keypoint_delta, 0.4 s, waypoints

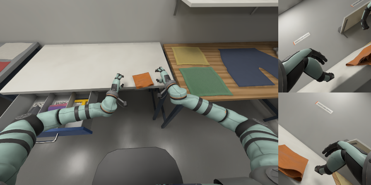R 120 426 428, -31 66 68, -9 -74 67, 42, tips 13 12 104, 18 67 105, 3 66 105. L -104 445 399, 23 55 80, 3 82 -57, 39, tips 13 -13 104, 18 -65 106, 4 -65 105. Base. Head -3 45. Camera 1312, 1 82 57, 100 -1 0

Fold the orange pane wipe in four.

R490470534519532437502552463t500499500i500502500m500503500 L499501500502498500502498500t500500500i500500500m500500500 B500500500
